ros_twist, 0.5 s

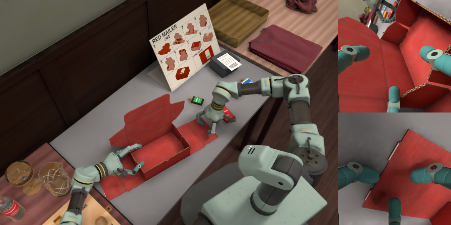R 488 -229 15, 0 22 -98, 0 98 22, 44, tips 0 -30 133, 26 15 133, -26 15 133. L 499 141 108, 8 -96 -25, -86 6 -51, 75, tips 0 46 147, 39 -23 147, -39 -23 147. Base. Camera -65 337 1185, 50 -32 -81, -54 -84 0

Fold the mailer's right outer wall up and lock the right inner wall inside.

right_twist: {linear: {x: 0.000, y: 0.020, z: -0.003}, angular: {x: 0.00, y: 0.00, z: 0.00}}
right_gripper: {position: 0.044}
right_thumb: {thumb_x: 0.000, thumb_y: 0.000, thumb_z: 0.000}
right_index: {index_x: 0.000, index_y: 0.000, index_z: 0.000}
right_middle: {middle_x: 0.000, middle_y: 0.000, middle_z: 0.000}
left_twist: {linear: {x: 0.000, y: 0.000, z: 0.000}, angular: {x: 0.00, y: 0.00, z: 0.00}}
left_gripper: {position: 0.086}
left_thumb: {thumb_x: 0.000, thumb_y: 0.000, thumb_z: 0.000}
left_index: {index_x: 0.000, index_y: 0.000, index_z: 0.000}
left_middle: {middle_x: 0.000, middle_y: 0.000, middle_z: 0.000}
cmd_vel: {linear: {x: 0.000, y: 0.000}, angular: {z: 0.000}}
